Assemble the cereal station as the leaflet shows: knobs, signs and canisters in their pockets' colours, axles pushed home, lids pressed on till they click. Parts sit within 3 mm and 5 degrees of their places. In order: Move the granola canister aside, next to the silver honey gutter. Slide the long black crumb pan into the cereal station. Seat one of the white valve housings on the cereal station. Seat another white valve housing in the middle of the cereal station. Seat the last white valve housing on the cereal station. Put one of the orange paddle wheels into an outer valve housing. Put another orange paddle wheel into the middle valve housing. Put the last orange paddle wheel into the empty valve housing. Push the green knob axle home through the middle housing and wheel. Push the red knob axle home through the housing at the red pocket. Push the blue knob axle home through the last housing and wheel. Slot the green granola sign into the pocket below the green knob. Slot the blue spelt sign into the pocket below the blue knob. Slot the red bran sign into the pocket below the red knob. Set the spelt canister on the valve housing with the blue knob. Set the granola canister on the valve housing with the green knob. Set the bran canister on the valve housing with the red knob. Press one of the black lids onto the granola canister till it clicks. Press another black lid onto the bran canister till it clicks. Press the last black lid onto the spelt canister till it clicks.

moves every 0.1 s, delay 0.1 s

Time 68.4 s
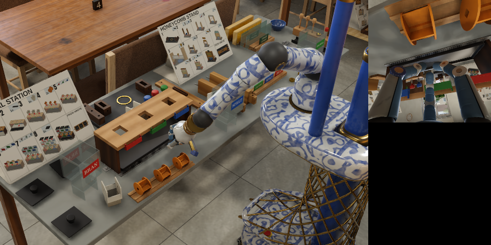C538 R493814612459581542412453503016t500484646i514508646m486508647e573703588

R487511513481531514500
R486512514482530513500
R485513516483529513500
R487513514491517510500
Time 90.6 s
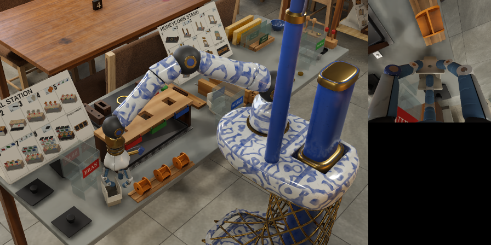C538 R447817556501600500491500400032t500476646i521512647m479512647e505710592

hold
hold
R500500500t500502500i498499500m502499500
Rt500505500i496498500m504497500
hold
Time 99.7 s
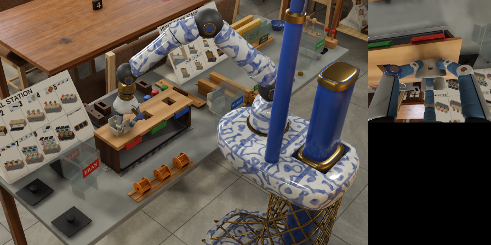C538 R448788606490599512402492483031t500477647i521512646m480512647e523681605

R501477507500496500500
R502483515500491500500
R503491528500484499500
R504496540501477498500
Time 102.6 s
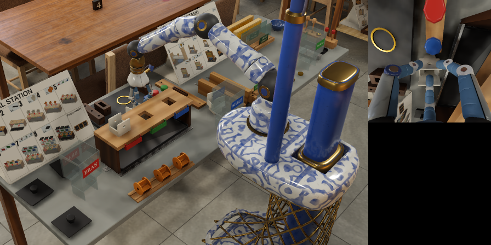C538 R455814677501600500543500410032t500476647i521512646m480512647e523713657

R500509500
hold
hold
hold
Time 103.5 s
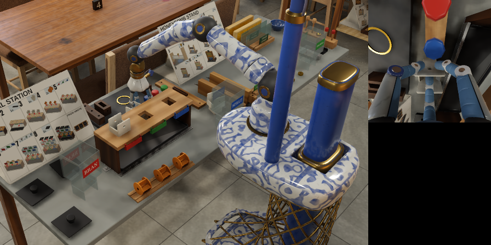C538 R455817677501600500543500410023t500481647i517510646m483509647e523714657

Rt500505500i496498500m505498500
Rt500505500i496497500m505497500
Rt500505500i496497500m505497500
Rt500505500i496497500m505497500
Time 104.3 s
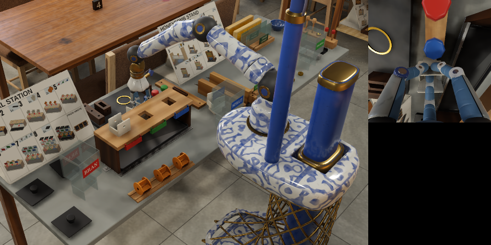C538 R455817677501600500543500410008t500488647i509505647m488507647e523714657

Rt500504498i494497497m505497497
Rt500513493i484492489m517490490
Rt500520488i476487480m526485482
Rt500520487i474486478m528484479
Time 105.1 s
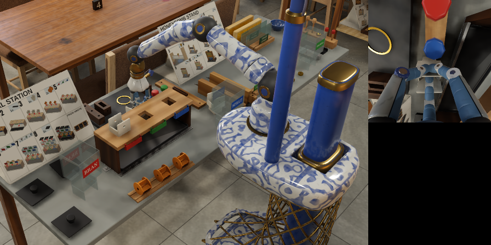C538 R455817677501600500543500410000t500492644i505501645m490505645e523714657

R500475500500503500500
R500460498500513501500
R498450495500523501500
R496444490501532501500
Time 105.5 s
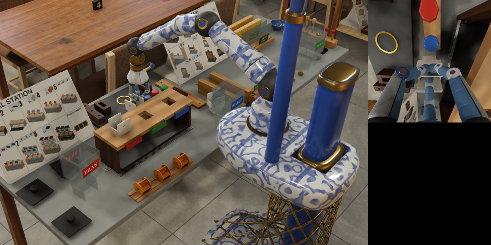C538 R455802676500600501526501403000t500492644i505501645m490505645e526704654

R495443485501537502500
R497448477502540504500
R500454472502540506500
R505462464502540507500
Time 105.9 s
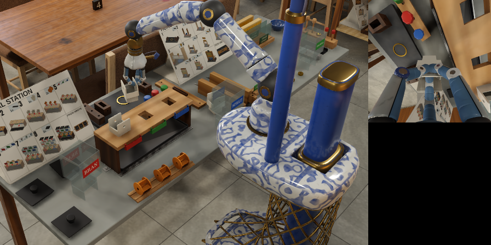C538 R454780667496600505469503405000t500492644i505501645m490505645e530688643

R511471458501540507500
R518481453500540506500
R522490451498540505500
R524498451497537504500
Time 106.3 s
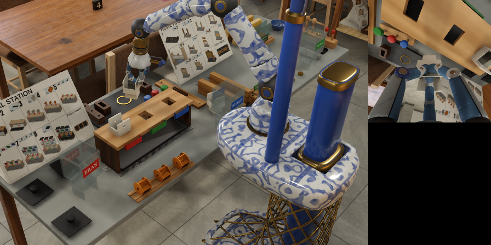C538 R461772649491599509421498438000t500492644i505501645m490505645e538673627

R524503455497532503500
R522506462497524502500
R517508472497517501500
R510511484498509501500
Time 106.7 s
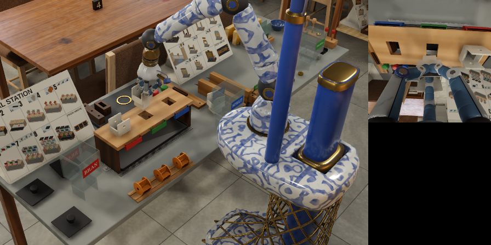C538 R470774633491599509404494471000t500492644i505501645m490505645e544667618

R505513492499504500500
R502509496
hold
hold
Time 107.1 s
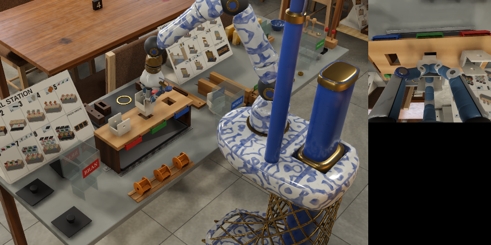C538 R471778630491599509403494475000t500492644i505501645m490505645e543668617

hold
hold
R499501501498498498500
R497502500496497497500
R498504500497498497500
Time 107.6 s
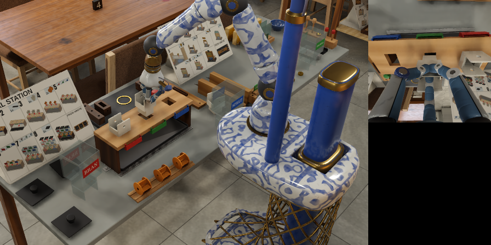C538 R471778630493600506404495473000t500492644i505501645m490505645e542669619

R499505500
R500505500
R500505500
R501506501
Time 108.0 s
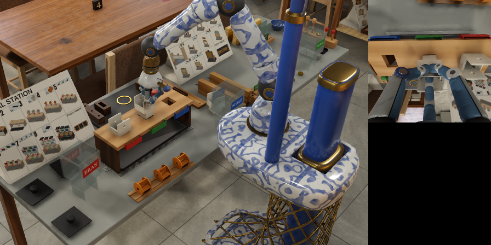C538 R470780630495600505404496472000t500492644i505501645m490505645e540670620

R501505500
R500505500
R500505500
R500505500
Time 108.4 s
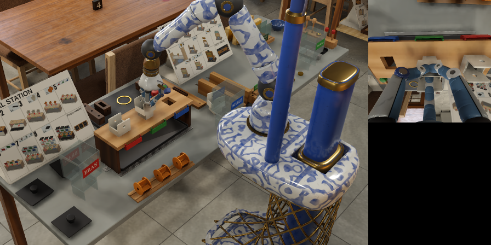C538 R471783630495600505404496473000t500492644i505501645m490505645e539671620

R500505500
R500505500
R500505500
R500505500
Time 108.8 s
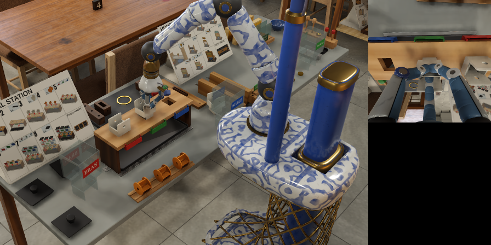C538 R471785630495600505404496473000t500492644i505501645m490505645e538672620

R500505500
R500505500
R500505500
R500505500
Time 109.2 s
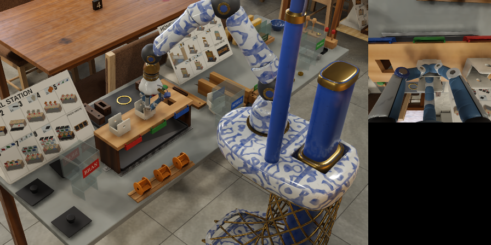C538 R471788631495600505404496473000t500492644i505501645m490505645e536673621

R500505500
hold
hold
hold
Rt500514492i480490486m521488486
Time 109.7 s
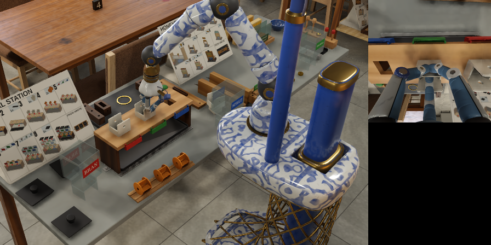C538 R471789630495600505404496473002t500492645i506502645m489506646e536673621

Rt500505498i493496496m508496496
Rt500499500i501500500m499500500
Rt500499500i501501500m499500500
Rt500498499i501501499m499501499
Rt500498499i501501499m499501499
Rt500494500i506504500m496503500
Rt500487501i514510501m490506500
Rt500489502m492505501
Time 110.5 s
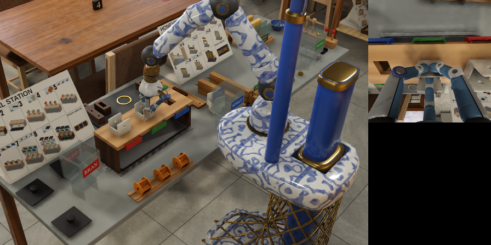C538 R471789631495600505404496473011t500486645i510504645m486508646e536673621

Ri509506501m495503500
Ri503502501m499501501
hold
hold
R501489500t500499500i500501500
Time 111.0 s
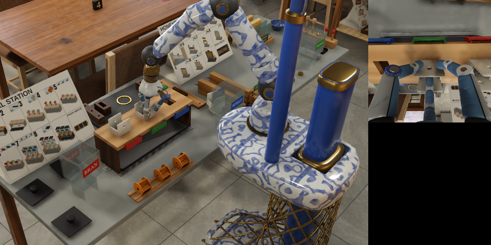C538 R471789631495600505404496473031t500477646i521511647m479512647e536673621

R502479501500501500500
R506472505500508501500
R511471512500517500500
R520472520500527500500
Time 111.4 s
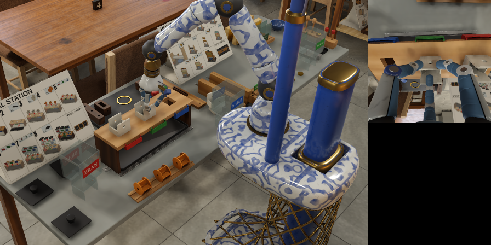C538 R472780632494600506402495480032t500476646i521512646m480512647e542668619

R526476527500533500500
R529482529501537501500
R530488530501539501500
R529495528500539500500
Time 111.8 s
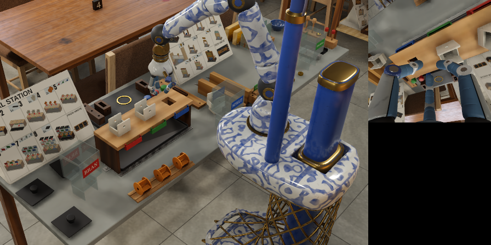C538 R483771643497600509405494529032t500476646i521512646m480512647e551664617

R528498529500539500500
R528502528501538501500
R527504526501538501500
R526507525501538501500
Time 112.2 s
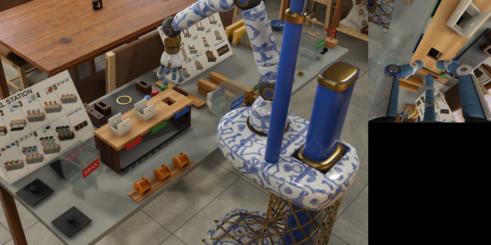C538 R495771656501600509436493576032t500476646i521512646m480512647e554663618

R524509525500538501500
R524510524500539502500
R525510524501539502500
R525511524501539502500
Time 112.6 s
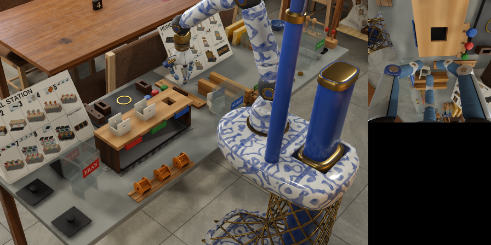C538 R505775666504600508488493599032t500476646i521512646m480512647e554663620

R523513523500538502500
R524514523500538502500
R524514523500538502500
R525516524500538502500
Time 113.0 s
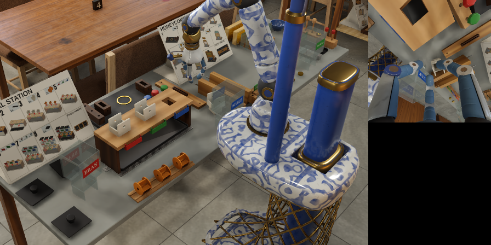C538 R515780676505600505544493590032t500476646i521512646m480512647e552666625

R526517525500538502500
R526518525500538503500
R527520526501538503500
R529522528500537503500
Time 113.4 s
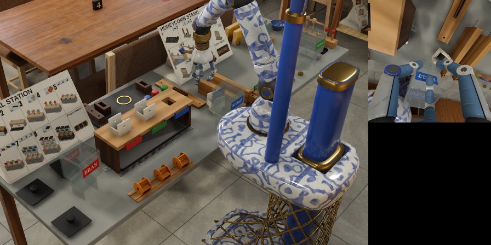C538 R526788687504600502586496551032t500476646i521512646m480512647e548670633

R528523528500535503500
R525524523500530502500
R518522517500522502500
R510521509501512501500
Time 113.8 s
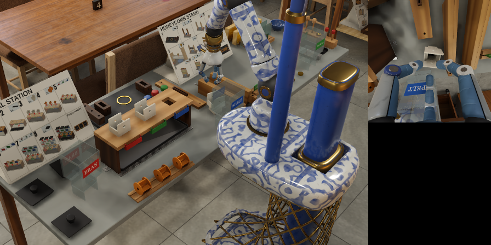C538 R537798698501600500600499506032t500476646i521512646m480512647e546676644

R504518503501505501500
R501511500
hold
hold
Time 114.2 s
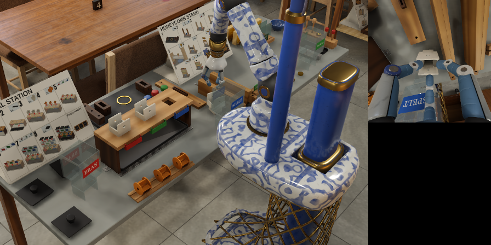C538 R539804700500600501600500498032t500476646i521512646m480512647e545679647

hold
hold
R499500500
hold
hold
